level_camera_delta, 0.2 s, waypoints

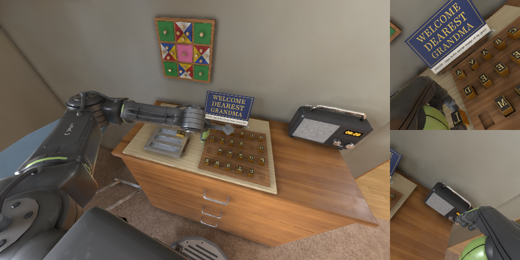R 446 182 176, 0 100 0, 40 0 92, 96, tips 15 -12 123, 21 106 124, 4 106 125, -13 107 122, -28 104 102. L 40 456 397, 1 100 0, -29 1 -96, 10, tips 15 -29 124, 15 -63 125, 7 -44 65, -10 -41 58, -22 -41 52. Base. Head 24 45. Camera 534, 0 71 71, 100 0 0

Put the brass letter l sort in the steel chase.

R499500500500500500500 L460497525500500500490t501482495i503517494m500499498r500499498l500500499 B500500500
